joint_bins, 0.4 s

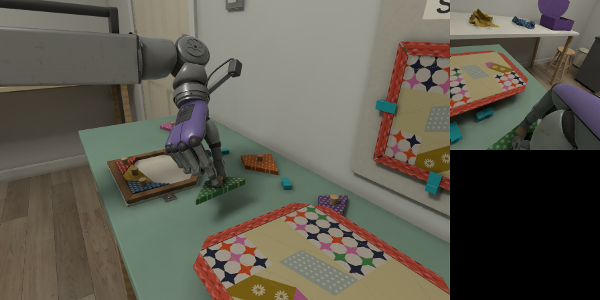R joints -13 86 215 -40 -101 149, 738 7 69, 36 -26 -90, -64 -77 -3, 0, tips 16 37 122, 16 63 122, 7 33 77, -8 30 70, -17 31 62. Torso joints 596. Base. Camera 619 -396 299, 29 87 -40, 95 -32 0

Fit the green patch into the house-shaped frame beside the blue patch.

125 128 94 122 162 91 0 128 128 128 128 128 128 128 128 128 128 128 128 128 128 128 128 128 128 128
